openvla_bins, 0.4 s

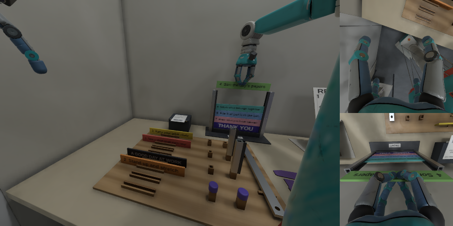R 349 -146 575, -2 95 30, -45 -28 85, 6, tips 0 -9 123, 9 0 122, 0 10 123, -11 0 122. L -250 -55 130, 0 96 30, 70 -21 69, 126, tips 0 73 123, 73 0 123, 0 -73 123, -73 0 123. Base. Head -46 17. Camera 311, 0 -95 -30

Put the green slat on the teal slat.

130 137 130 128 131 123 0 128 128 128 128 128 128 128 128 128 128 128 128 128 128 128 128 128 128 255 128 128 128 128 128 128 128 128 128 128 128 128 128 128 128 128 128
